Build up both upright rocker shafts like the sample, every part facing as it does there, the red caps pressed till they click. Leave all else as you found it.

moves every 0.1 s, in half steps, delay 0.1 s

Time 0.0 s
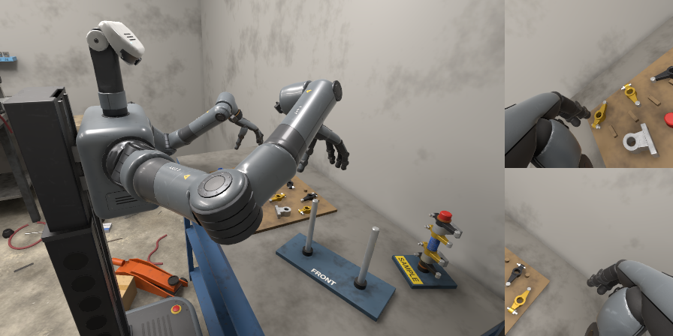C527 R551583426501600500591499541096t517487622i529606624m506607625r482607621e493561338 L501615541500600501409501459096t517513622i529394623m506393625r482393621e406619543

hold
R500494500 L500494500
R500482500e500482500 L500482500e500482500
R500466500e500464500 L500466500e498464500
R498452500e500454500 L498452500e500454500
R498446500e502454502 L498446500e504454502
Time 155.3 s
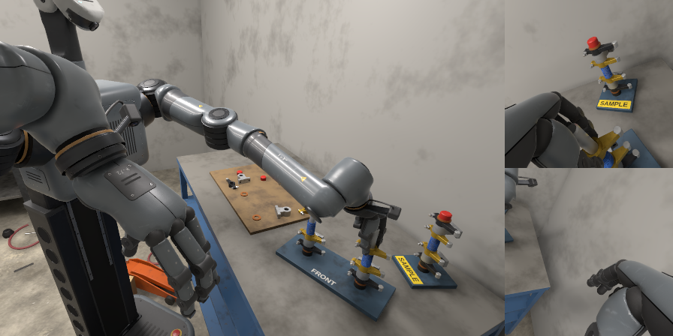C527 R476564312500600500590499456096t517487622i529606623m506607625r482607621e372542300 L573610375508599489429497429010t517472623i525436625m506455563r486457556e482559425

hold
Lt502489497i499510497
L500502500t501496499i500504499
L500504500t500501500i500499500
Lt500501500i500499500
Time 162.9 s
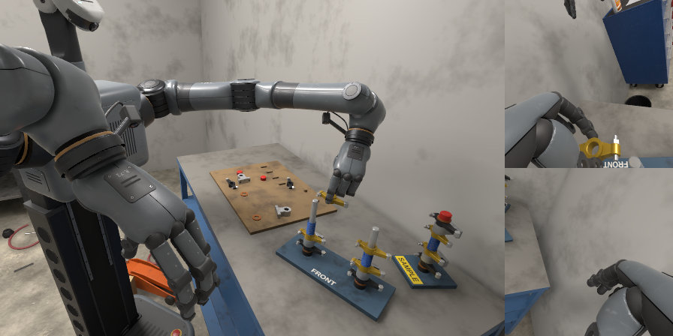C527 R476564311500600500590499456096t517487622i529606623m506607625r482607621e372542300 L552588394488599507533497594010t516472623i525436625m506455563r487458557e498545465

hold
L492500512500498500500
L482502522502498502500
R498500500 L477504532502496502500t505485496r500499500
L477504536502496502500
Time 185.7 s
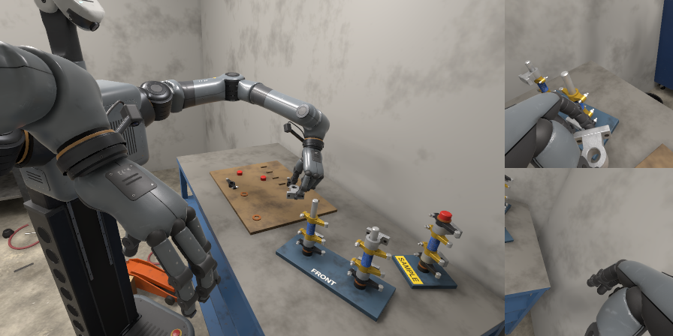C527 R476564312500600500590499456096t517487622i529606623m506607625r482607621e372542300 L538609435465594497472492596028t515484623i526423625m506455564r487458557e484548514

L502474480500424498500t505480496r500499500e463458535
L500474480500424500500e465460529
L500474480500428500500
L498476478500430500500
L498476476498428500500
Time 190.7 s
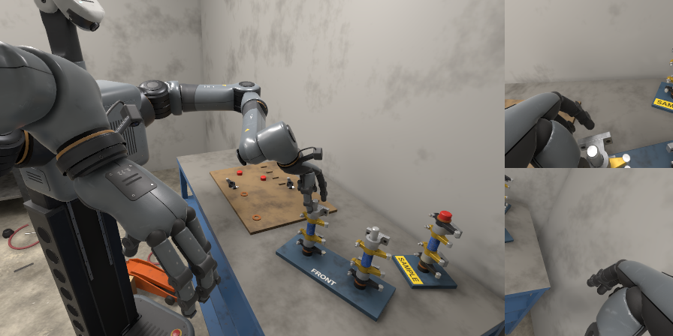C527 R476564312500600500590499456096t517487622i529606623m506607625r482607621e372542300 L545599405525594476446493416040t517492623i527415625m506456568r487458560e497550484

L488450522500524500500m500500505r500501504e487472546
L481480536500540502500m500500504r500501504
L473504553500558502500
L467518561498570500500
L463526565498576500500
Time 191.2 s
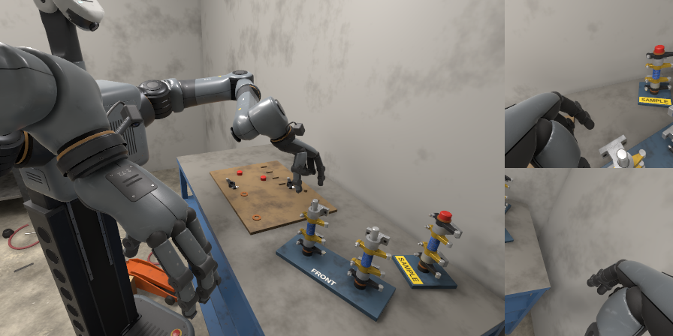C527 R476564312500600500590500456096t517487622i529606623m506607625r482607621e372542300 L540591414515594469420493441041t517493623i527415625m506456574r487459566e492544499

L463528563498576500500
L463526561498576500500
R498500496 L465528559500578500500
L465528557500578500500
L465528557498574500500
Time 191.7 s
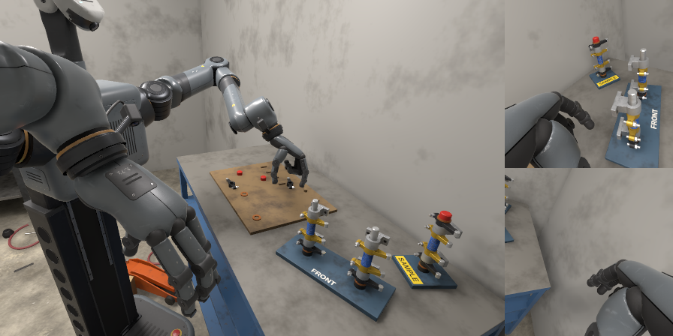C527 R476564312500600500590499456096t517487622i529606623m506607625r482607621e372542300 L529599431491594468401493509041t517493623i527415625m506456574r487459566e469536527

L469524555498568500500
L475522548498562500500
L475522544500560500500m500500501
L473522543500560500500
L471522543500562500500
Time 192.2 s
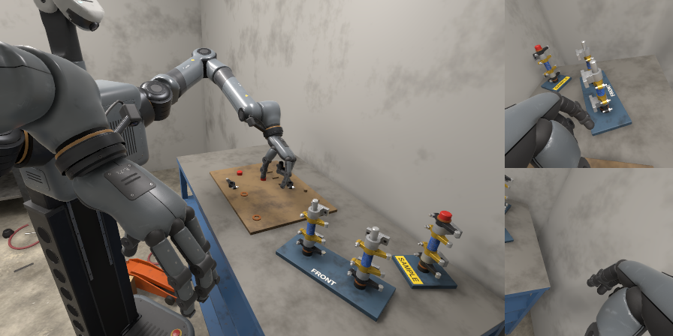C527 R476564312500600500590499456096t517487622i529606623m506607625r482607621e372542300 L520606445474594479424493564041t517493623i527415625m506456575r487459566e456529532

L465524545502568500500
L461526549502574500500
L457530553500578502500
L455530553500578502500
L455530553502580502500
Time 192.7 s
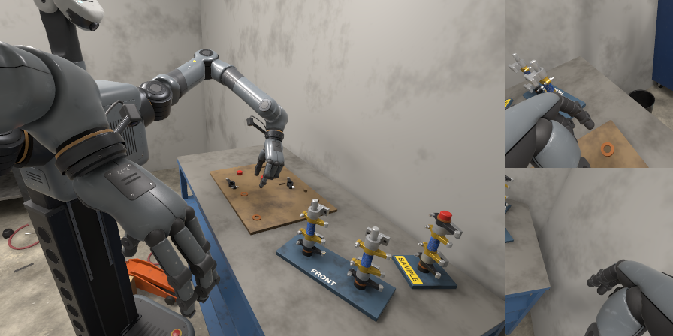C527 R476564312501600500590499456096t517487622i529606623m506607625r482607621e372542300 L510613458467594498478494597041t517493623i527415625m506456575r487459566e458530532

R500500500 L455530553502580502500
L453530553502578502500
L451530555502578500500
L451530557502578500500
L449530557502578500500
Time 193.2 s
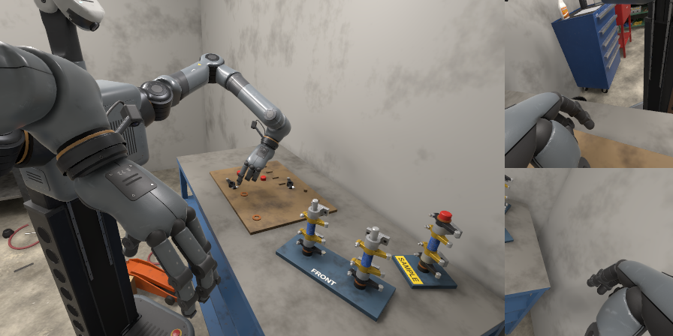C527 R476564312500600500590499456096t517487622i529606623m506607625r482607621e372542300 L498621473475595520548494588041t517493623i527415625m506456575r487459566e463534530

L451528557502578500500
L455526555504572500500
L463520543504558502500
L475514528502540502500
L488508516502520500500
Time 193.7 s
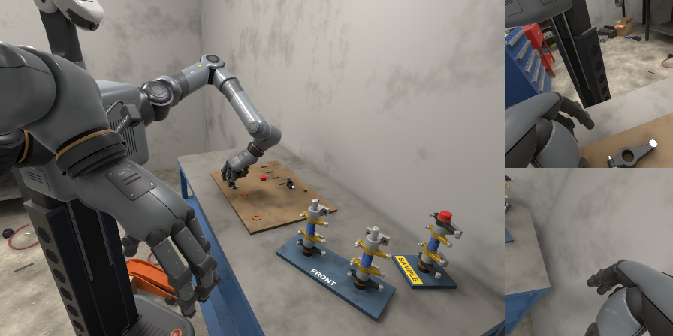C527 R476564312500600500590499456096t517487622i529606623m506607625r482607621e372542300 L488627487491594532590494544041t517493623i527415625m506456575r487459566e463535531

L496502506
hold
L500500500500500500500
hold
L500502502t500499500i500502500
L496514516t500493500i499507500
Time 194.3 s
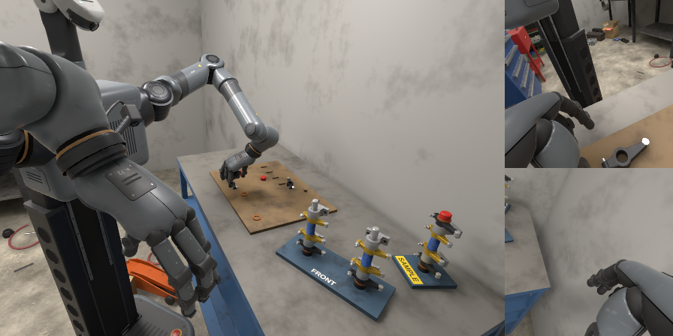C527 R476564312500600500590499456096t517487622i529606623m506607625r482607621e372542300 L487628488493594533592493539041t517493623i527415625m506456575r487459566e462535531

L493530532500502500500t500489500i499511500
L493540538t500490500i499506500
L493544534t500493500i499505500
L494540520t501500500i500505499m500500499
L498532508t500503500i500502500m500501500
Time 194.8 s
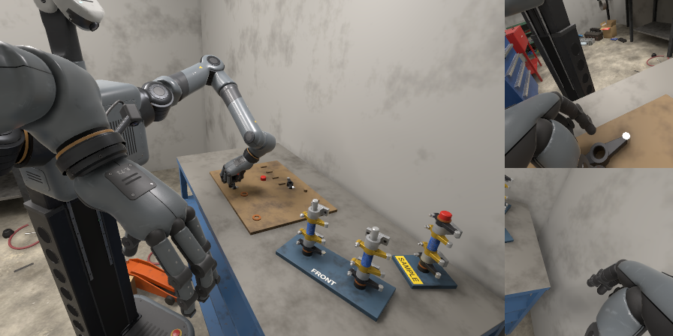C527 R476564312500600500590499456096t517487622i529606623m506607625r482607621e372542300 L485637496493594533592494538025t517482624i526425625m506456575r487459566e462536531

L500518500t500501500i500501500
Lt500492499i499507499m500500499r500500499
Lt501484498i499515497m500500497r500500497
Lt500499500i500498500m500499500r500500501
Lt500502501i501496501m500500501
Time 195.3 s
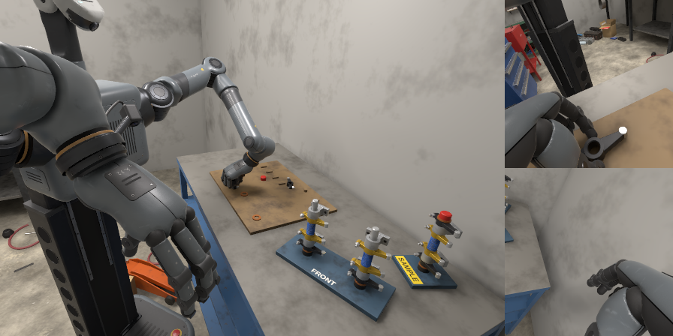C527 R476564312500600500590499456096t517487622i529606623m506607625r482607621e372542300 L485641496493594533592494538012t517474623i525436624m506456573r487459565e463538531

Lt500499500i500501500r500500501
Lt500491499i499511498m500500498r500500497
Lt500499500i500500501m500500501r500501500
Lt500501501i500497501m500500501r500500501
Lt501495499i500503499m500500501r500500501
Lt501487497i499512496m500500497r500500497
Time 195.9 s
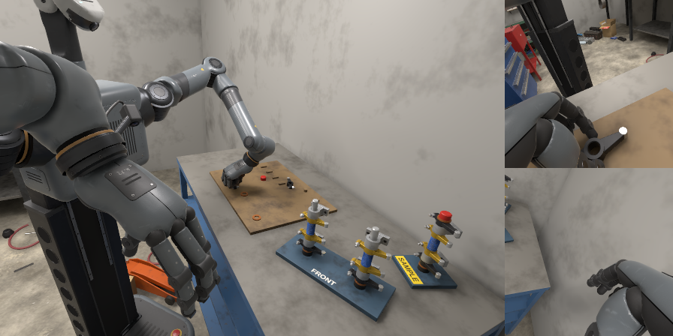C527 R476564312500600500590499456096t517487622i529606623m506607625r482607621e372542300 L485640496493594533592493538014t517475623i525433625m506456575r487460566e463538531

Lt501484496i499515495r500500497
L500498500m500500497r500500497
L500486500i499513496m500500497r500500497
L500468500t503487497m500500497
L506444492500492500500m500500497r500500497
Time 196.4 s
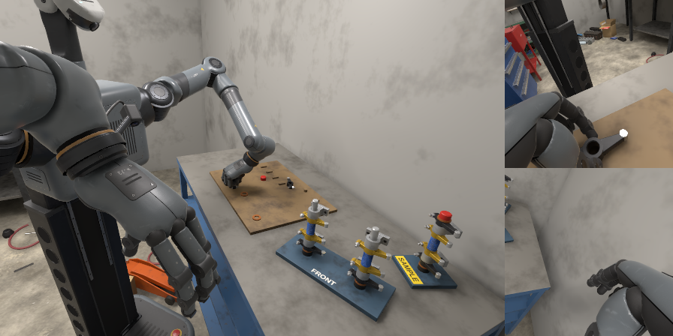C527 R476564312500600500590499456096t517487622i529606623m506607625r482607621e372542300 L485639496493594533592493538009t515472623i525436624m506456571r487460562e463537531

L516424480500482500500m500500497r500500497
L537422457500462500500
L555434435500444500500t504487497m500500497r500499498
L567446423500432502500
L571456421500426502500
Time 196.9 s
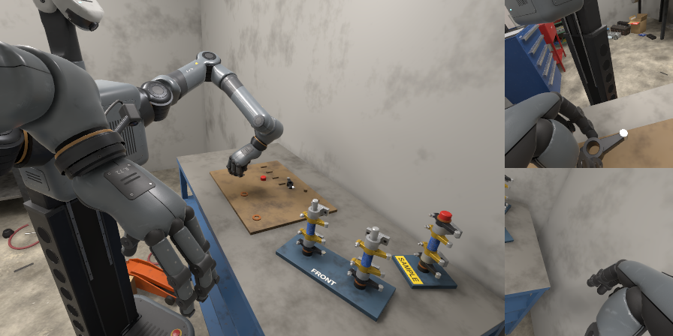C527 R476564312501600500590499456096t517487622i529606623m506607625r482607621e372542300 L492622488486594530579493561010t515472623i525436624m506456566r487460558e460533531

L573460419500424500500m500499498r500499499
L569462421500424500500
L567460421500426500500
L567460423500426500500
L569460421498424498500
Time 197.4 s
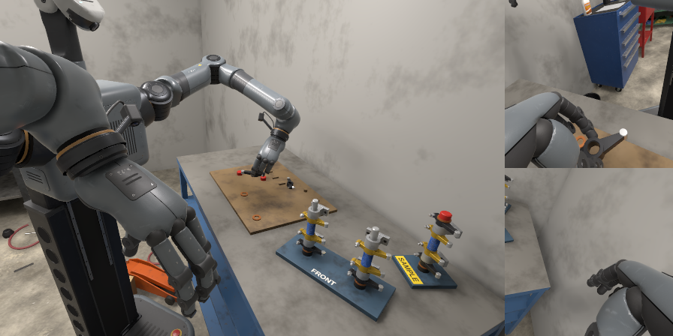C527 R476564312500600499590499456096t517487622i529606623m506607625r482607621e372542300 L510610466469594514522493597010t516472623i525436624m506455564r487458557e465535529

L565462423498424498500
L563462425500426500500
L563462423500424500500
L563462421500424498500e514494488
L561462421500426498500
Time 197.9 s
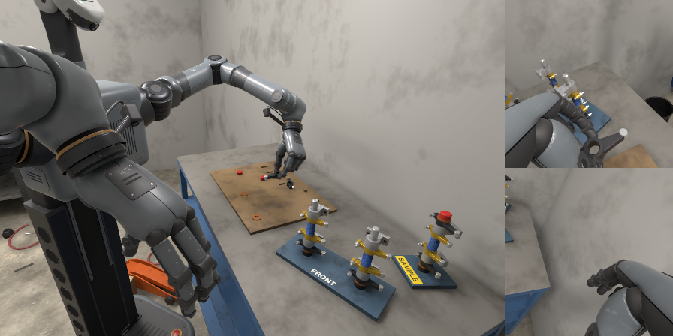C527 R476564312500600499590499456096t517487622i529606623m506607625r482607621e372542300 L527600444466594491454492588010t516472623i525436624m506455563r487458557e468535527

L559464419500426498500
L557472419500426498500
L556476417500424498500
L556480415500424498500
L558486413500424498500
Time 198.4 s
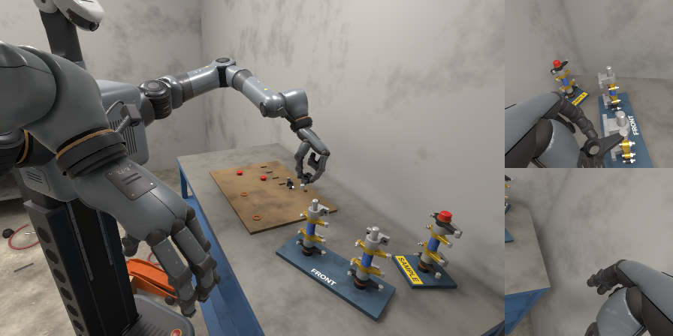C527 R476564312500600499590499456096t517487622i529606623m506607625r482607621e372542300 L544591422480594472408491538010t516472623i525436624m506455563r487458557e478537519

L558492415500426498500
L556496413500426496500t504486496r500499499e566520381
L556500413502424496500e557514361
L554502415502428498500
L550504417502432498500
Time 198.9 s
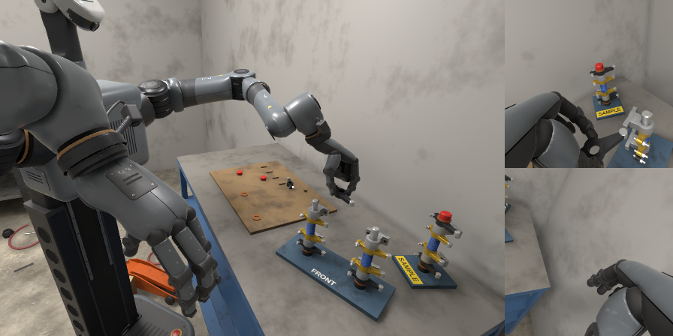C527 R476564312500600499590499456096t517487622i529606623m506607625r482607621e372542300 L561588399503594466405492469010t517472623i525436624m506455563r486457556e495542491

L539504435502446498500
L525502458502464498500
R500498504 L512500482502480498500
hold
L500500502500500498500
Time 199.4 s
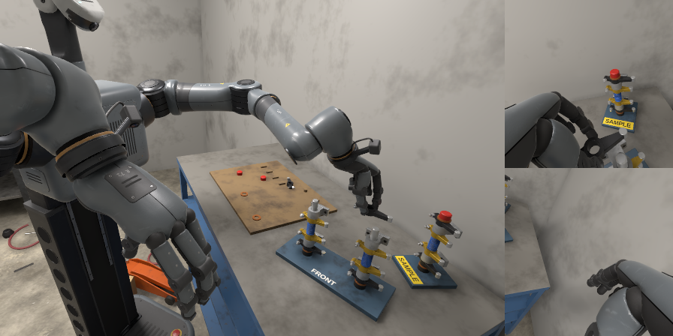C527 R476564312500600500590499456096t517487622i529606623m506607625r482607621e372542300 L570589384517594471427493432010t517472623i525435624m506455563r486457556e498546461

hold
L500500498
L502502484498498500500
R498500498 L503504466496498500500
L503506458496498500500
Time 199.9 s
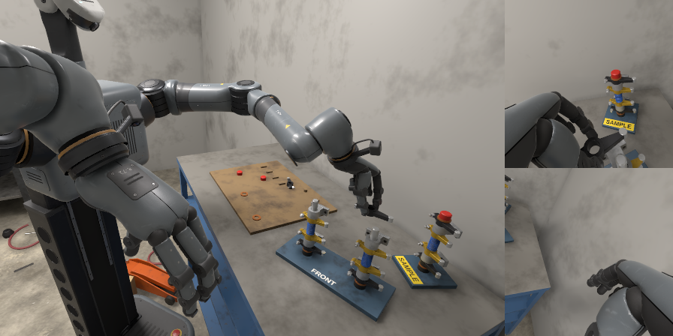C527 R476564312500600500590499456096t517487622i529606623m506607625r482607621e372542300 L571589383518594471427493432010t517472623i525435624m506455563r486457556e498546460

L503506460496496502500
L504508476
L504510494
L504512506
L504514508
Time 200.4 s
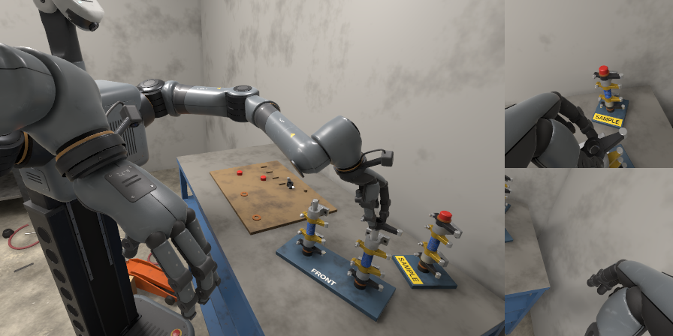C527 R476564312500600500590499456096t517487622i529606623m506607625r482607621e372542300 L572592375517593469429490430010t517472623i525435624m506455563r486457556e496548450

L504514508
L504514504
L500512500e500498502
L498514498
hold
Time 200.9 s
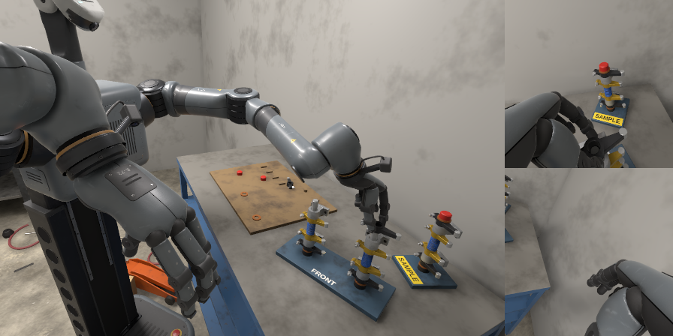C527 R476564312500600500590499456096t517487622i529606623m506607625r482607621e372542300 L572595376517593469429490431010t517472623i525435624m506455563r486457556e496550451

L500502500
hold
hold
L500508500
L500518502
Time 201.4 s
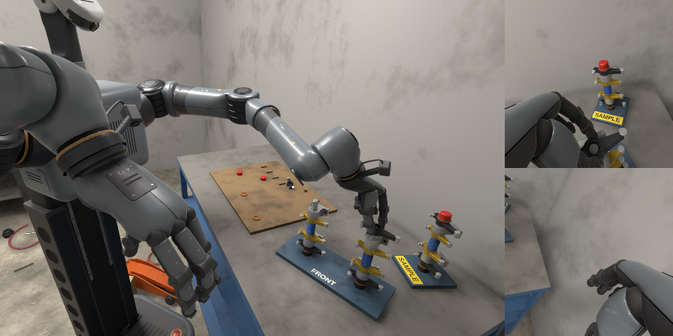C527 R476564312500600500590499456096t517487622i529606623m506607625r482607621e372542300 L572597376518593469429490431010t517472623i525435624m506455563r486457556e496550451

L500524502
L500520500
L500512500
hold
hold
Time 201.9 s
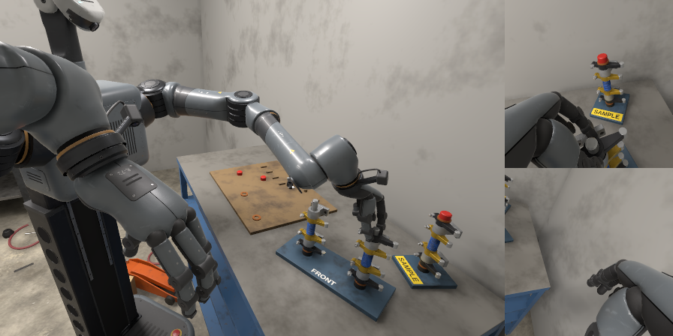C527 R476564312500600500590499456096t517487622i529606623m506607625r482607621e372542300 L572601376518593469429490431010t517472623i525436624m506455563r486457556e496552451

L500504500t501493498i499507498
L500506500t499500500i500501500
Lt500501500i500499500
Lt500501500i500498500
R500500500 Lt501502500i500497500
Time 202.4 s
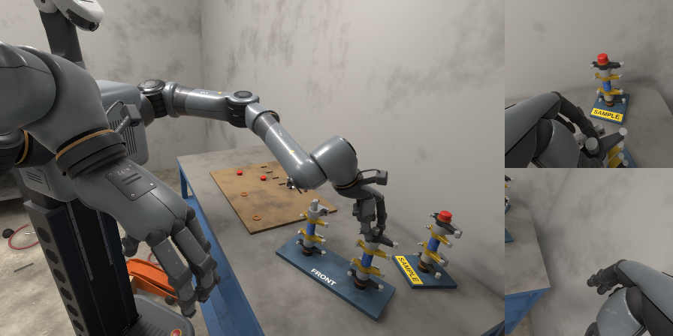C527 R476564312501600500590499456096t517487622i529606623m506607625r482607621e372542300 L572601376518593468429490431012t516474623i525435624m506455563r486457556e496552451

L500500500i500497500
L500476500t501506500i501492501m500501504r500501504
L500452502t500505500i501491501m500500506r500503506
L496442512i501496500m500500506r500502507
L491452530502502500500m500500506r500501506
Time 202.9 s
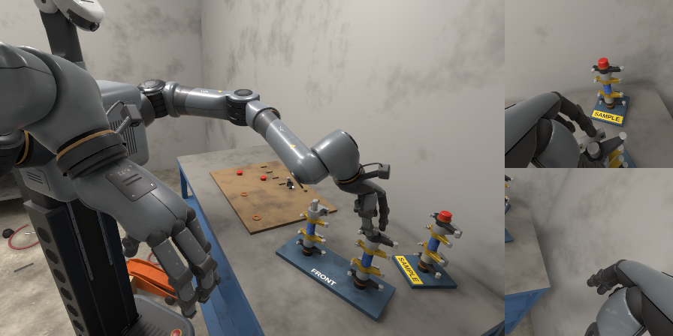C527 R476564312500600500590499456096t517487622i529606623m506607625r482607621e372542300 L573597376518593469429490431021t517479623i526427625m506456567r487459560e496550451

L485480564504504502500t500501500i500501500m500501505r500500504e511478578
L480508596504504502500m500501504r500500503
R502500504 L474530621504504504500
L470538627506504504500m500500501
L466540629506506504500e480494622
